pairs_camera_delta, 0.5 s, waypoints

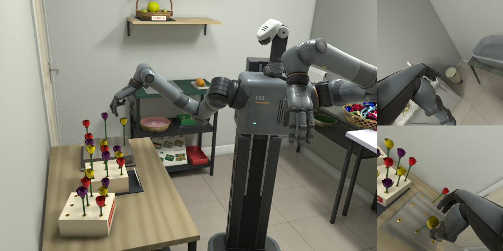R -312 -62 1655, -5 92 38, -96 6 -26, 51, tips 17 13 124, 27 80 125, 6 81 125, -13 40 66. L 302 16 1018, -4 92 39, 1 -39 92, 96, tips 17 13 122, 29 -106 123, 6 -107 125, -18 -107 121. Base. Camera 828, 4 -92 -39

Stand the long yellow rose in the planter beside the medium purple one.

R: position x=+0 y=+14 z=+5 rotation rx=+0.2 ry=+0.0 rz=+0.0 grip=-5 thumb thumb_x=+0 thumb_y=+3 thumb_z=+0 index index_x=+0 index_y=-4 index_z=+0 middle middle_x=+0 middle_y=-4 middle_z=+0 ring ring_x=+0 ring_y=+0 ring_z=+0 | L: position x=+0 y=+0 z=+0 | base forward=+0 left=+0 turn_left=+0.0
